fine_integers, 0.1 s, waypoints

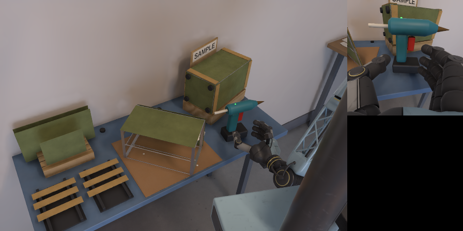R 608 -61 101, 98 17 -9, 17 -99 0, 68, tips 0 -47 176, 30 44 178, 0 45 178, -30 45 178. Base. Camera -243 426 986, 74 -16 -65, -19 -98 3
60798,-6139,10130,-22313,-1958,-20358,6826,0,-4689,17585,3034,4447,17808,0,4467,17790,-3034,4465,17822,0,0,0

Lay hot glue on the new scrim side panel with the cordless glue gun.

62896,-5782,9919,-22293,-1992,-20388,6803,0,-4723,17589,3034,4471,17811,0,4469,17794,-3034,4489,17825,-97,0,8
